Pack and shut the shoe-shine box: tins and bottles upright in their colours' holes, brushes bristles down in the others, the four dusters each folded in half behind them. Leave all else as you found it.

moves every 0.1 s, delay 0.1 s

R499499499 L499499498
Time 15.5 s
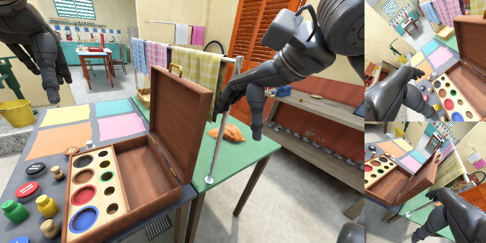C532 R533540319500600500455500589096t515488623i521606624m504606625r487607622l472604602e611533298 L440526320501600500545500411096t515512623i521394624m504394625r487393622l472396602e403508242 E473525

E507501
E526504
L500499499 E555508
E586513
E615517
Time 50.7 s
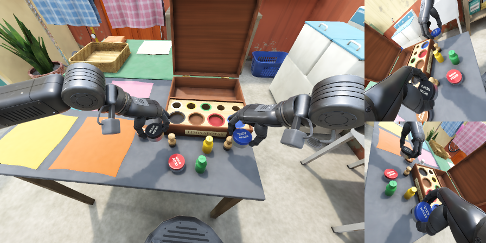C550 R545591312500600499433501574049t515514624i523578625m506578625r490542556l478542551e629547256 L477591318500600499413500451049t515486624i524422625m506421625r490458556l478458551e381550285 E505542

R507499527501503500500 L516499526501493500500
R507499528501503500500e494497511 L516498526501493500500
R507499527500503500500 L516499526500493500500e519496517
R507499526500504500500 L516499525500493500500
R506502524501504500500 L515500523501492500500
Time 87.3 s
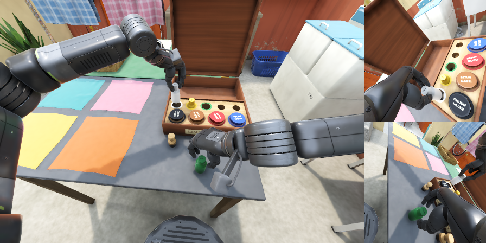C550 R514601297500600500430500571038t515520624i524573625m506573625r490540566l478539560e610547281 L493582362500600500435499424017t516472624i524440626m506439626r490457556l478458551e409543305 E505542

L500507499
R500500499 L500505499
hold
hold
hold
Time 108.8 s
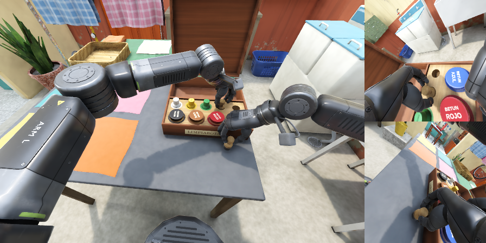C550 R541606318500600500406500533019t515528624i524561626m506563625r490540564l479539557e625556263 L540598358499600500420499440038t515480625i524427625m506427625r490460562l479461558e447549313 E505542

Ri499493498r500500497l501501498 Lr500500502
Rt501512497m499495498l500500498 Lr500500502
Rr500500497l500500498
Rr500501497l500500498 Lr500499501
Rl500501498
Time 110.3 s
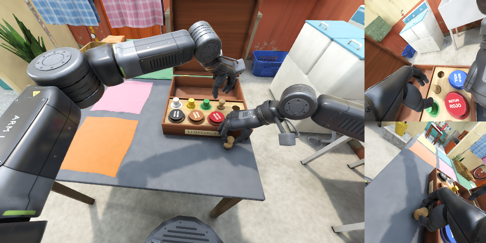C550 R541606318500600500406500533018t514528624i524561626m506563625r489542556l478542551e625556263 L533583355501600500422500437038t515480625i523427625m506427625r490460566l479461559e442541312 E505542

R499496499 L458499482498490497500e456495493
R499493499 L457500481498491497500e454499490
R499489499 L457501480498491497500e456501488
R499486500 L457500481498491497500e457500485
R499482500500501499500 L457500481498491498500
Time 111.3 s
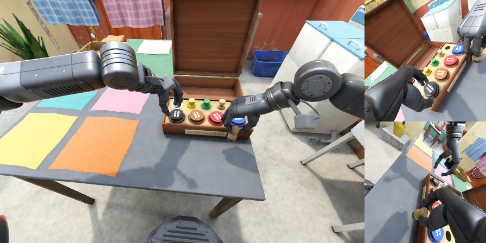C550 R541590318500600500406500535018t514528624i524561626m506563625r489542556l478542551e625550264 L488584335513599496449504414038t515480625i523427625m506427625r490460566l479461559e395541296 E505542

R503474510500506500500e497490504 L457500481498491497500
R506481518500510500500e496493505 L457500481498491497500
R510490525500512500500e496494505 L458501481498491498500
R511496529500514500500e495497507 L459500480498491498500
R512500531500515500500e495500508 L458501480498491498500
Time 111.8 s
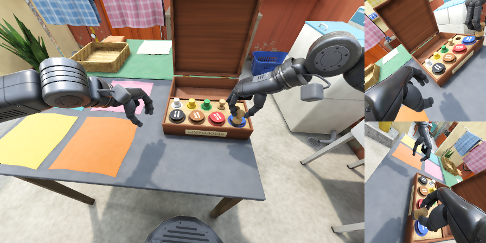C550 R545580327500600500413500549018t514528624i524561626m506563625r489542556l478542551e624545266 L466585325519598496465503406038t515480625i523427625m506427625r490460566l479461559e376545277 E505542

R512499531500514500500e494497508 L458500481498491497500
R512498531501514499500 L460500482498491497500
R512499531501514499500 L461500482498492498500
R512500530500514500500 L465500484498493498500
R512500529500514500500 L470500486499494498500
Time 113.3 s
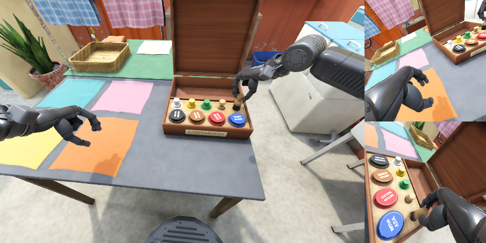C550 R555589356500600500443500582018t514528624i524561626m506563625r489542556l478542551e617546275 L431586310528596498490501400038t515480625i523427625m506427625r490460566l479461559e362554230 E505542

hold
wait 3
R502498499
Rt500513497m501496499r500501500
hold
hold
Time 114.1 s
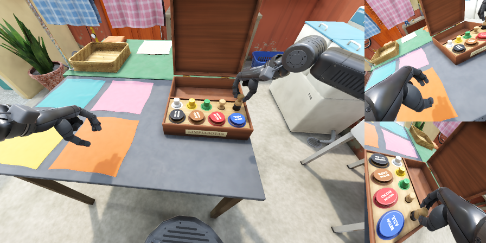C550 R556590356500600500443500582018t514529624i524561626m506563625r490543556l478542551e617546275 L431586310528596498490500400038t515480625i523427625m506427625r490460566l479461559e362553230 E505542

R501500500
R501501500
R501502499499500501500
R501503499498500501500
R501504500t502512497m499494498
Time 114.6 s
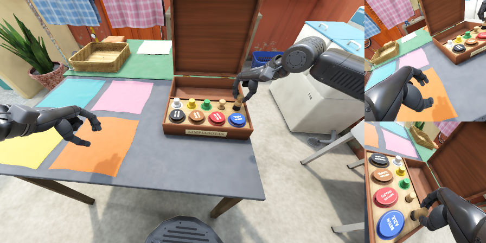C550 R556590356499600499443500582018t513529624i524561626m507563626r490543556l478542551e617547275 L431586310528596498490501400038t515480625i523427625m506427625r490460566l479461559e362553230 E505542

R500504500499500501500
R500503499
R501503499
R501503499
R501503499
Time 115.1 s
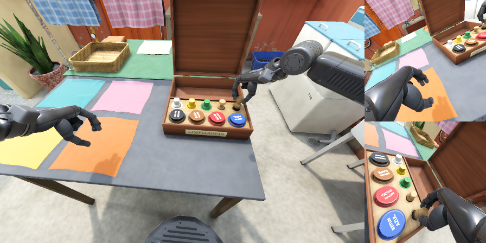C550 R556593357499600498443501582018t514529624i524561626m506563626r490543556l478542551e617548275 L431586310528596498490501400038t515480625i523427625m506427625r490460566l479461559e362553230 E505542

R500503499
R500503499
R500504499
R501505499
R501507499
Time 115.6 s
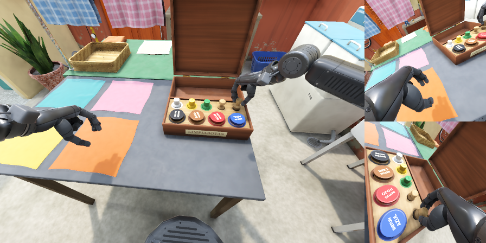C550 R556595357498600498443501582018t514529624i524561626m506563626r490543556l478542551e617549275 L431586310528596498490501400038t515480625i523427625m506427625r490460566l479461559e362553230 E505542

R501506499
R501505499
R501502500
hold
R500501499t503512497m500495498
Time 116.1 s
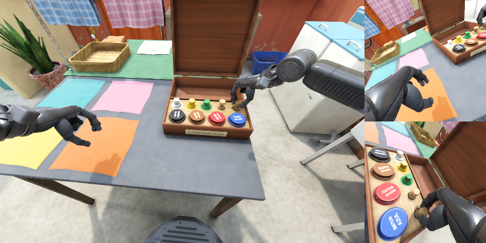C550 R556598357498600498443501582018t514529624i524561626m506563626r490543556l478542551e617550276 L431586310528596498490501400038t515480625i523427625m506427625r490460566l479461559e362554230 E505542

hold
hold
R501501500t501509498i499495499m500497499
Rt500503500i500498500m500499500
Rt500499500i500501500m500501500
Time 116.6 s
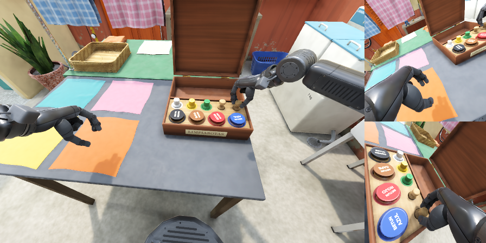C550 R556598357498600498443501582019t515528625i524562626m506563625r490543556l478542551e617550276 L431586310528596498490501400038t515480625i523427625m506427625r490460566l479461559e362553230 E505542

Rt500499500m500501500 L501499500
Rt500499500i500502500m500502500
Rt500498500i500503500m500503500
Rt500495500i500507500m500506500r500499501l500499501
Rt500493500i500510500m500508500r500499502l501498505
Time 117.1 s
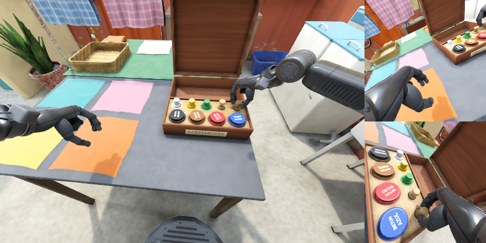C550 R556598357499600498443501582025t515525625i524565626m506566625r490543556l478542551e617550275 L431586310528596498490500400038t515480625i523427625m506427625r490460566l479461559e362553230 E505542

Rt500495500r500498506l500499503
Rr500499504l501498505
Rr500499507l500500503
Rt500500499
Rr500499503l500500502
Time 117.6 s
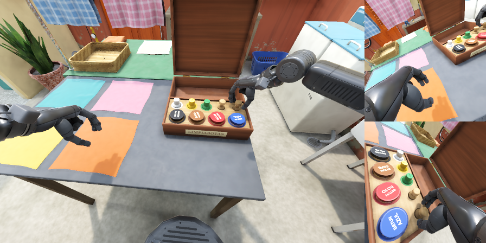C550 R556598357499600498443501582038t515520625i524574626m506573625r490541564l478540557e617550275 L431586310528596498490501400038t515480625i523427625m506427625r490460566l479461559e362553230 E505542

Ri499499499r500500501
Rr500500501
Rl501500501
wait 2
R501496499l500499501
R501492499
R500487499
R500482499
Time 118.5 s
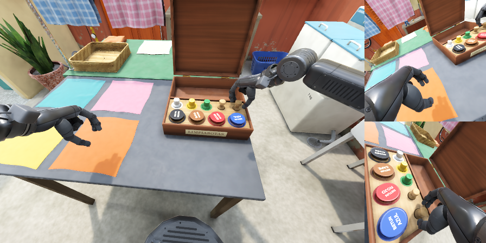C550 R556597357498600498443501582038t515520624i523573625m506573625r490540566l478539560e617550275 L431586310528596498490500400038t515480625i523427625m506427625r490460566l479461559e362553230 E505542

R498476498
R495472495e499486500
R487476490500503501500l501500500e500485498
R478483485500507502500
R469491480499509503500
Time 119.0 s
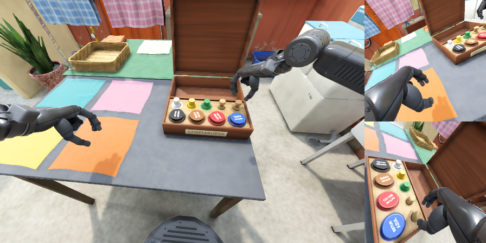C550 R553585354498600498444500583038t515520624i523573625m506573625r490540566l478539560e617544275 L431586310527596498490500400038t515480625i523427625m506427625r490460566l479461559e362553230 E505542

R463498475499509504500
R461501474499510504500
R461501474499510504500
R460500474499510504500e487492512
R459500473499510504500e483492515
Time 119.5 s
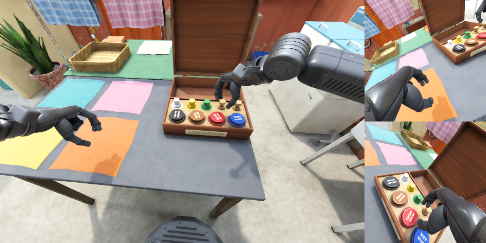C550 R533584343491600498460499592038t515520624i523573625m506573625r490540566l479539560e614541278 L431586310528596498490500400038t515480625i523427625m506427625r490460566l479461559e362553230 E505542

R460501473499510504500e479492517
R461501474499511504500
R461501474499511504500
R460500473499510504500
R460501473499510504500
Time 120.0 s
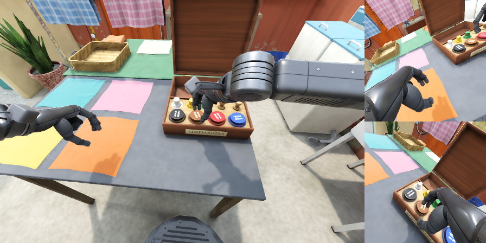C550 R511584328484599499479498598038t515520624i523573625m506573625r490540566l479539560e602537287 L431585310527596498490501400038t515480625i523427625m506427625r490460566l479461559e362553230 E505542

R461501473499510504500e460493520
R462501474499510504500e457492518
R464500475499510504500e455495516
R467500478499509504500e459496513
R471500481499507503500
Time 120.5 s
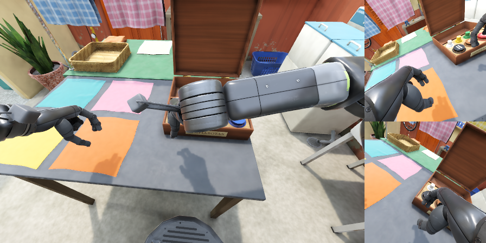C550 R490585315477597501497498600038t515520624i523573625m506573625r490540566l479539560e581534298 L431586310528596498490500400038t515480625i523427625m506427625r490460566l479461559e362553230 E505542

R477500484499506502500
R481500486499505502500
R486500489500504502500
R490500492500503502500
R495499495
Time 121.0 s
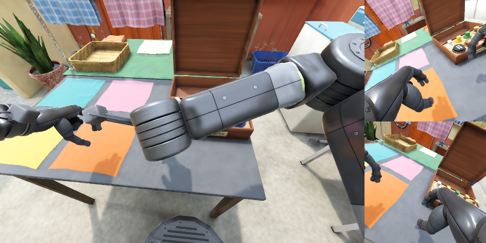C550 R477586307473596503508500600038t515520624i523573625m506573625r490540566l479539560e564533301 L431585310528596498490501400038t515480625i523427625m506427625r490460566l479461559e362553230 E505542

hold
hold
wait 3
Lt500503500i500495501m500504498
Lt500513501i497485502m499517487
Lt500524500i495476500m499528468
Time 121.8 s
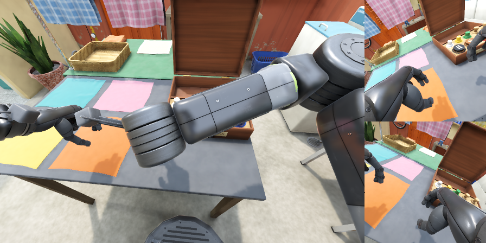C550 R476585306472596503509500600038t515520624i523573625m506573625r490540566l479539560e562533301 L432585310528596498490501400039t515480625i523425626m506428625r490460566l479461559e362553230 E505542

Lt500527498i493475497m500523459
Lt500520497i494483496m501511466
Lm501503485
Lm501501494
Lm500500497
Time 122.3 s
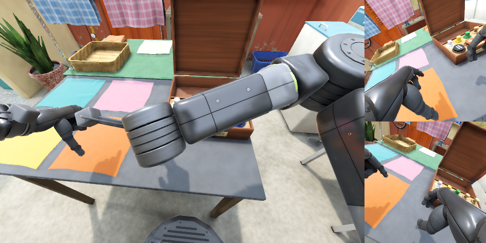C550 R476585306472596503509500600038t515520624i523573625m506573625r490540566l479539560e562533301 L431585310528596498490501400070t515511623i515395624m506457578r490460566l479461559e362553230 E505542

Lm500499497
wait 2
Ri500501500
Rt500495502i499507502m500494497
Rt500485502i497518502m499479483
Rt500475500i495526500m499474467
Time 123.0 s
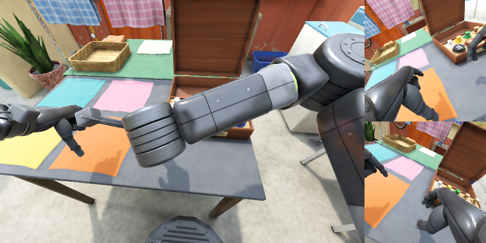C550 R476585306472596503509500600041t514517625i523578627m506569623r490540566l479539560e562533301 L431585310528596498490501400072t515512623i515394623m506456574r490460566l479461559e362553230 E505542

Rt500474498i494524497m500481460
Rt501482497i495514496m501492469
Rm501497487
Rm501498493
Rm500499496
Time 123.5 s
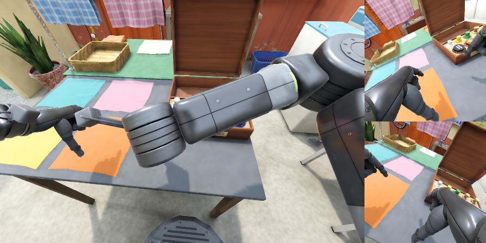C550 R476585306472596503509500600070t515488623i516602625m506544578r490540566l479539560e562533301 L431585310528596498490501400072t515512623i515394623m506456574r490460566l479461559e362553230 E505542

hold
hold
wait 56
B500501500
B502507500
B506519499
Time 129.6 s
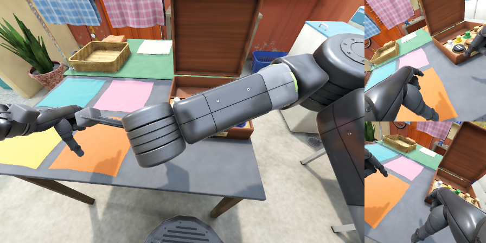C550 R475585306472596503509500600069t515487623i516601625m506543574r490540566l479539560e562533301 L431585310527596498490501400072t515512623i515394623m506456574r490460566l479461559e362553230 E505542

B510533498
B514543498
B515548498
B515549497
B514545497
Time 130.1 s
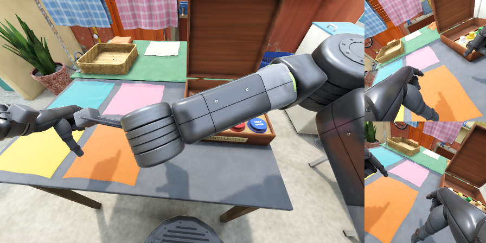C550 R475586306473596503509500600069t515487623i516601625m506543574r490540566l479539560e565533300 L431586310528596498490500400072t515512623i515394623m506456574r490460566l479461559e365553228 E505542

B512537498
B508526499
B504513499
hold
hold
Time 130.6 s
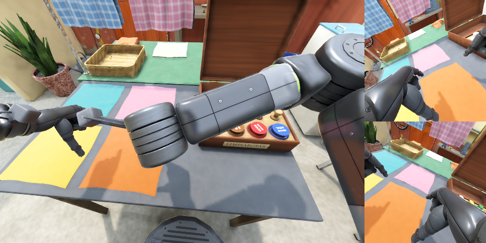C550 R477586305473596503509500600069t515487623i516601625m506543574r490540566l479539560e565533301 L433586310528596498490500400072t515512623i515394623m506456574r490460566l479461559e364553230 E505542

hold
hold
hold
hold
hold
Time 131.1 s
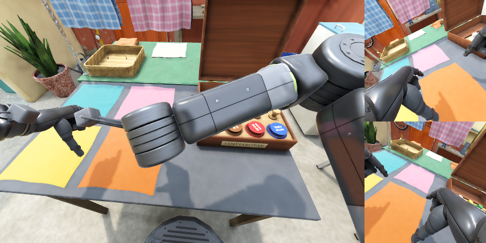C550 R475586306473596503509500600069t515487623i516601625m506543574r490540566l479539560e562533301 L431586310528596498490501400072t515512623i515394623m506456574r490460566l479461559e363553230 E505542

hold
hold
hold
hold
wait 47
R500501500t500502500i500499500 L500501500t500494502i500506502
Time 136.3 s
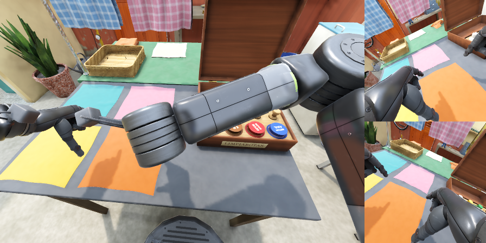C550 R476585306472596503509500600069t515487623i516601625m506543574r490540566l479539560e562533301 L431585310528596498490501400072t515512623i515394623m506456574r490460566l479461559e362553230 E505542

R500503500t500507501i500494500 L500503500t500487502i500514502
R500506500t499512501i499490500 L500505501t500484501i500517501
R499508501t499515501 L500507501t500488500i500513500
R499510501t500514500i500491499 L500510501t500490500i500511500
R499512502t500513500i500490500 L499512502t500489500
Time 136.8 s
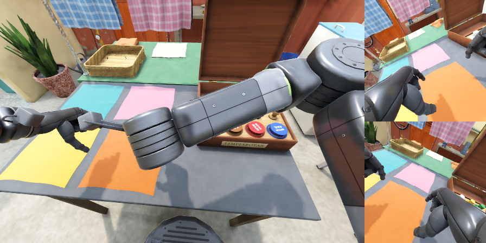C550 R475589306472596503509500600049t515502624i515590626m506543574r490540566l479539560e562535302 L431589311528596498490501400046t515495624i515413625m506456574r490460566l479461559e362553230 E505542

R498514502501500500500t500512500i500489500 L499514502501499500500t500494500i500505500
R498516502t500505500i500497500r500500499 L498516502t500496500i500505500
R497516502501499500500t501500500i500499500r500500499 L499516502t500497500
R498516502t500502500i500498500r501500500 L499516503
R498516502i500494500r500500499e495507501 L499516502t500497500
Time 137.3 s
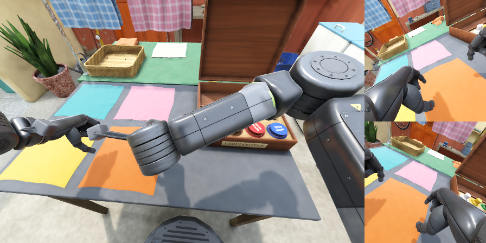C550 R473597308473596504508499600034t515513624i515581625m506543574r490540566l479539560e560540303 L430597312528596499491501400032t515486625i515422625m506456574r490460566l479461559e362553229 E505542

R499517502t500501500i500498500r500500501 L499516502t500498500i500505500m500500499
R499516501t500502500i500498500r499500500 L499516501501499500500i500501500m500500499
R499517500i500501500 L499516501i500499500m500501500
R499516501 L500515501i500498500m500500501
R499516501 L500516501
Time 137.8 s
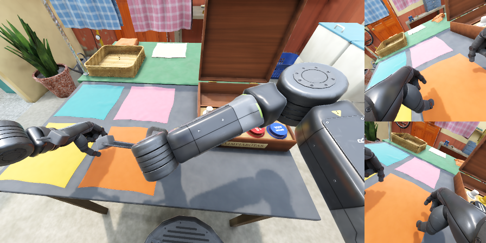C550 R472607309473596504508499600029t515516624i515577626m506543574r490540566l479539560e558545304 L429607313528596500492502400029t515484625i515423625m506457574r490460566l479461559e362553229 E505542

R500515500 L500515500
R501513499e498506501 L501513499
R501510499e497504500 L502510500
R501508500e498504500 L501508499
R501505500 L501505499
